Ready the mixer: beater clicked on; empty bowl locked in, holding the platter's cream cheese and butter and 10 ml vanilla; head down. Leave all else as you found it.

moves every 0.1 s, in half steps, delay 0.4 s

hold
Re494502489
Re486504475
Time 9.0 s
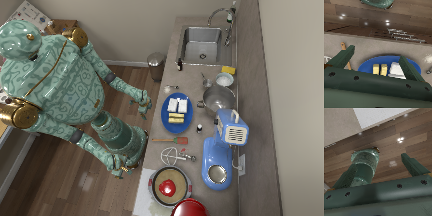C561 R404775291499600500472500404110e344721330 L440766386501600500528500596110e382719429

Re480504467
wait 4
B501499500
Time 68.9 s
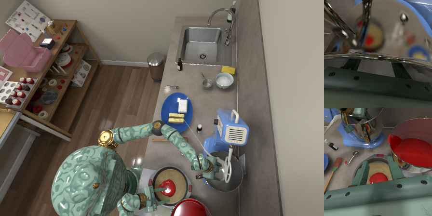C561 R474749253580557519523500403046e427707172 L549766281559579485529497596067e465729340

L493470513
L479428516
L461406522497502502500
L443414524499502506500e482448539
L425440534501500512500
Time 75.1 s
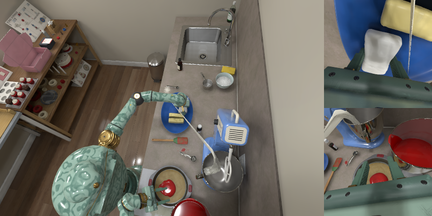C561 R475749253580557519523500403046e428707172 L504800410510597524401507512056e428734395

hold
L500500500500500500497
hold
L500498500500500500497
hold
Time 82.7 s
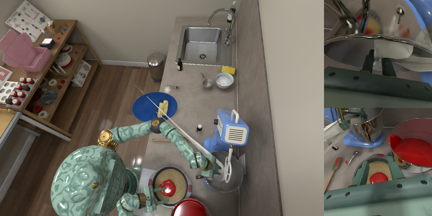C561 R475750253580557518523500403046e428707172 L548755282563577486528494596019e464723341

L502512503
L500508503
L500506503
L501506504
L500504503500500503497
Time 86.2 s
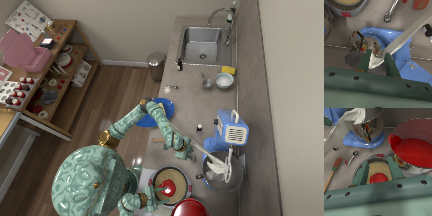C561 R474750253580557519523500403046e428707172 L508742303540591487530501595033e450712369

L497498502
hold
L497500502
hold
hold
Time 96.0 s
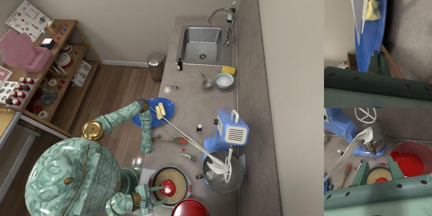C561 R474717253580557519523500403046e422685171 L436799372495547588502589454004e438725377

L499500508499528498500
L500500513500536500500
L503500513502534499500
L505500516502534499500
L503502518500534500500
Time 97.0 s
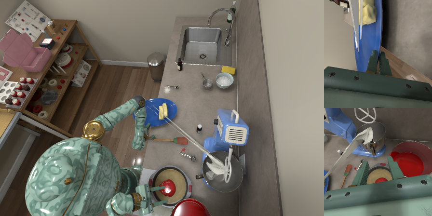C561 R475717253580557519523500403046e422685171 L436800376528549583485587454005e428726387

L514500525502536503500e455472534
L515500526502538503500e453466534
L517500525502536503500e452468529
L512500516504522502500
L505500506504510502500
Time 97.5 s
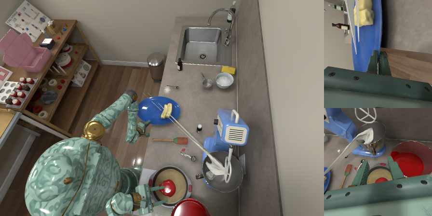C561 R474717253580557519523500403046e422685171 L438800383552549570473587460005e415722397

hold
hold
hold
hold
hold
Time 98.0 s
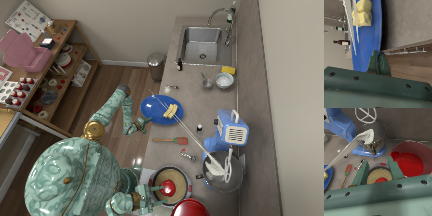C561 R474717253580557519523500403046e422685171 L440800387565548559466588466005e408718401

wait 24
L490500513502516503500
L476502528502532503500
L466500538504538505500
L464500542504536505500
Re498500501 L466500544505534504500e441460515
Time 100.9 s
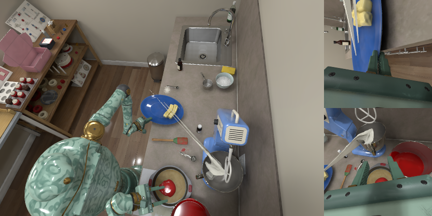C561 R475717253580557519523500403046e422685171 L440800388567548556465588467005e406716402

Re498500501 L468502547505534504500e460464508
Re499500498 L472502549505536504500e474466505
L476502551505536504500e483470501
L479502551506536505500e494480499
L483502553506534505500e500488500
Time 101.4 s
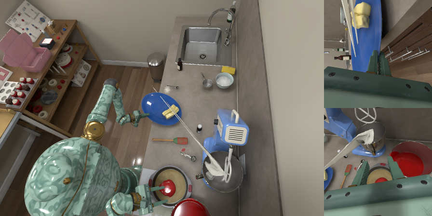C561 R475717253580557519523500403046e422685171 L434799398583547530457588481005e390706407

L487502553508534504500e509498498
L491502554507534502500e512508499
L496504554507534502500e513514497
L498504554507536502500e516522498
L503502553507536502500
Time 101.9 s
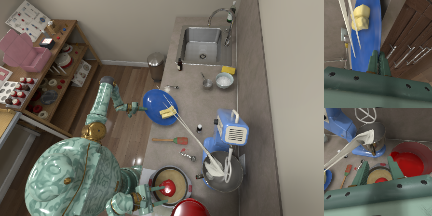C561 R475717253580557519523500403046e422684171 L430799410588547500453588497005e389702407

L503504550508534501500
L503504533508522501500
L498504514
hold
hold
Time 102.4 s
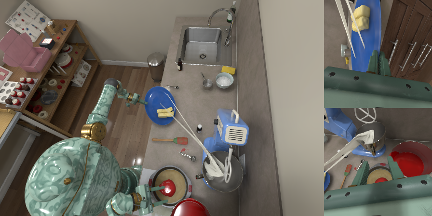C561 R475717253580557519523500403046e422685171 L431799423584547472454588511005e393710406

hold
hold
L512504499
L528502491507504500500
L543504484507506500500
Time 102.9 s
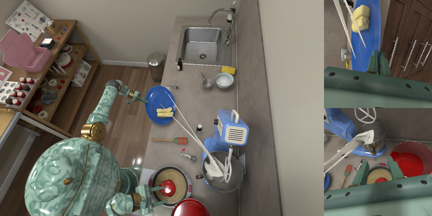C561 R475717253580557519523500403046e422685171 L432799424583547469455588513005e394711406

L549504482506506498500
L549504482506506498500
L548504484506506498500
L547504486504508499500
L549504485504510499500
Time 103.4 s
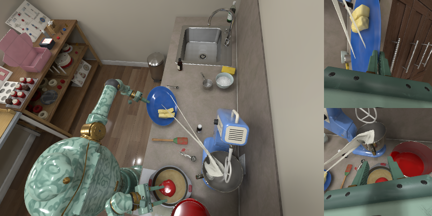C561 R474717253580557519523500403046e422685171 L437799422581548467454588516005e393709406

L552504486505510496500
L552504486505510496500
L553502487506510498500
L551502488506512498500
L553504490506512495500
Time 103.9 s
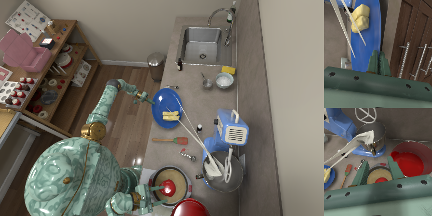C561 R474717253580557518523500403046e422685171 L448799418578548460456588519005e395710406

L554504489506512495500
L554502489505512496500
L553502490505512496500
L538502494
hold
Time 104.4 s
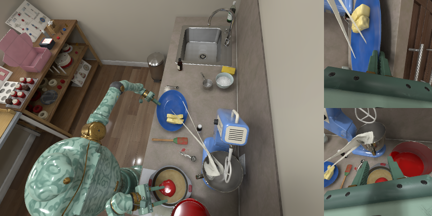C561 R474717253580557518523500403046e422685171 L460799416572548451458588524005e400716404

L509504498506498495500
hold
hold
L504502499505498496513
L501498502
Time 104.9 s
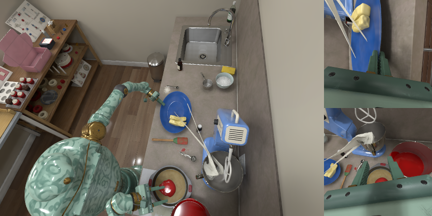C561 R474717253580557518523500403046e422685171 L466799415569548446460588527005e403720402

L487490510
L471476522503500498505
L465464530
L471454527500500500527
L483434521
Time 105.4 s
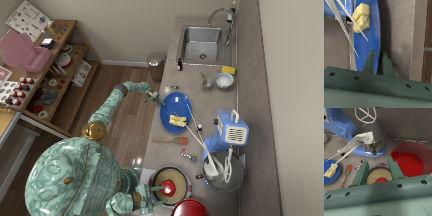C561 R475717253580557518523500403046e422685171 L466798415570548447461588528018e402718403

L497414515500500500528
L503404513
L503408513
L502440509
hold
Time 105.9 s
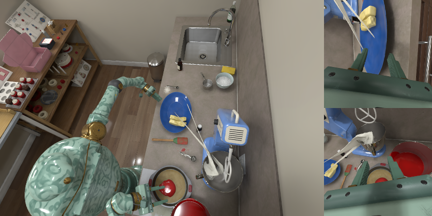C561 R475717253580557518523500403046e422685171 L460784422570548448461588529077e395706406

L500498500
hold
hold
L502498499499498498500
L508494497496496498500
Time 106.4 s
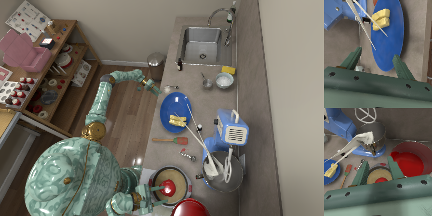C561 R475717253580557518523500403046e422685171 L460771424570548448461588529077e390698407

L515488493491494494500
L524482489487492490500
L532476486483488488500
L539470485478484484500
L545464486471480482500
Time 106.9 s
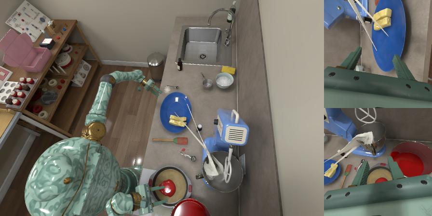C561 R475717253580557518523500403046e422685171 L462770423572545448462589525077e390699407

L549458488467478480500
L551450491463476478500
L551446494457474477500
L552444498453470478500
L550442507447468477500
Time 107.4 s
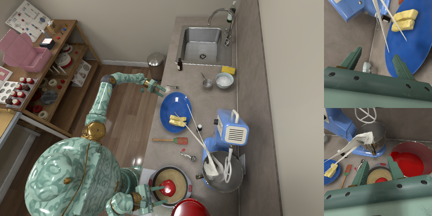C561 R475717253580557518523500403046e422685171 L473761420585522452474597499077e390700407

L545444513443466478500e498512501
Re501502502 L540450520439466479500e500514500
L535458526434466480500e504510502
L530468530428464482500e509508498
L525484529425464484500e509510498
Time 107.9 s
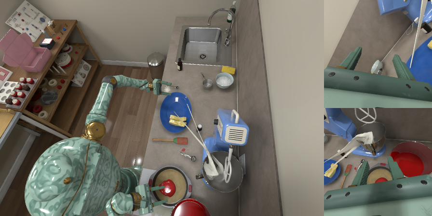C561 R475717253580557518523500403046e422685171 L486747420596487476500588453077e391702407

L520498530422466487500e509510498
Re502500499 L515512529419466489500e507510500
L508526524417466493500
L505538519417468493500
L499550516418468495500
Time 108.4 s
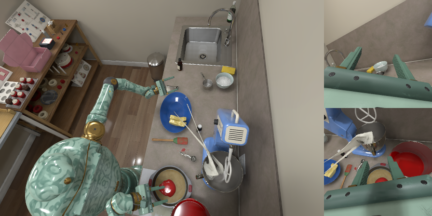C561 R475717253580557519523500403046e422685171 L494741428594472521532539414077e392705406

L495556514418464495500
L488558511419462496500
L483560508421462495500
L480560503422460494500
L478558494425458494500
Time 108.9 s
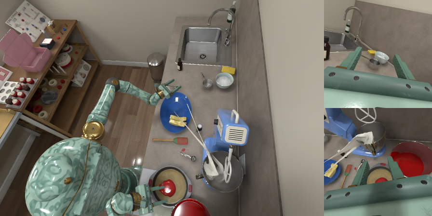C561 R475717253580557518523500403046e422685171 L495751433579499561558471424077e396706406

L478558484428456495500
L478556471430456493500
L478550459431458495500
L481544449432460497500
L485538438435462497500
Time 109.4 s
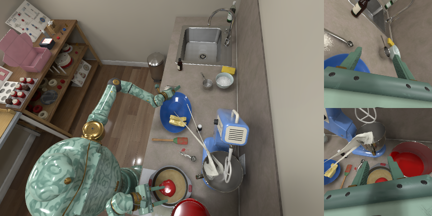C561 R475717253580557518523500403046e422685171 L490767432556543571572433484077e399707405

L488532429439464499500
L492524423440468501500
L493514422443470501500
L496506422448472502500
L497500424452476504500
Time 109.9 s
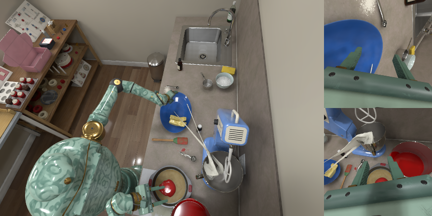C561 R475717253580557518523500403046e422685171 L486778418535579550563441550077e402707404

L498496428455478504500
L501492432460480503500
L501490439465484504500
L500488447470488503500
L500486457474488502500
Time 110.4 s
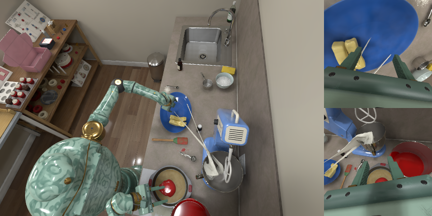C561 R475717253580557518523500403046e422685171 L485780398526595516547473584077e404706404

L500488464480490503500
L501490474484494502500
L501494484490496500500
L500496493496498501500
hold
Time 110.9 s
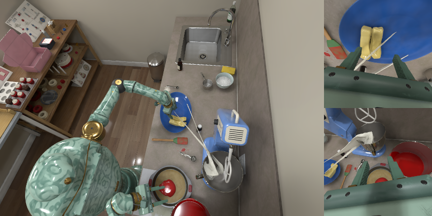C561 R475717253580557518523500403046e422685171 L486777384522597493536498593077e405706403

hold
hold
L505524494500496500503
L512550489499494498506
L515560486497492500500
L513554487498492501500
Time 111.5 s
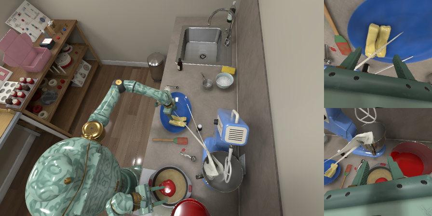C561 R475717253580557518523500403046e422685171 L486776382522597489535503594077e405706403

L509548488500494500500
L505544494
L503540498500498500500
L502536499
L502534499
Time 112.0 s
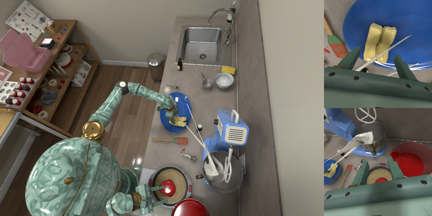C561 R475717253580557518523500403046e422685171 L489789379522597489529504596083e412710400

L502530499
L500518500
hold
L499502498
hold
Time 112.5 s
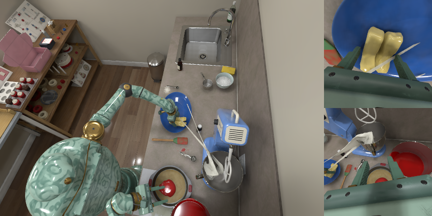C561 R475717253580557518523500403046e422685171 L490799378522597489528504596083e415713398

L499502498500500500460
L499502498500500500460
L500502500502500499460
L500500500502500499488
hold
hold
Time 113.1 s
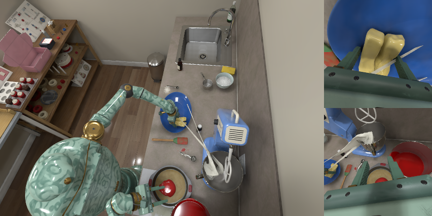C561 R475717253580557519523500403046e422685171 L490801379522597489528505596063e416714398

L500492500
L500480500
L502464499
L499450498
L500438497
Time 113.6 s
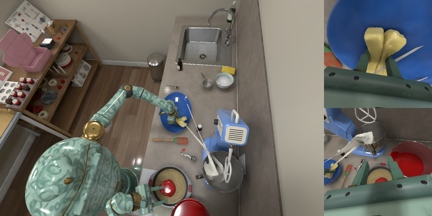C561 R475717253580557518523500403046e422685171 L490800379522597490528504596037e415713398

L505430496
L516430491
L527430482
L541434474
L551436468
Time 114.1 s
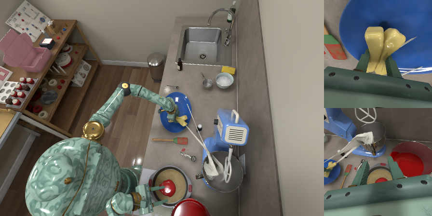C561 R475717253580557518523500403046e422685171 L490787378522597490528504596037e412710400

L556438465e548490474
L553442467e553488470
L534462479500500500497e534492479
L511484492500500500496e514496492
hold
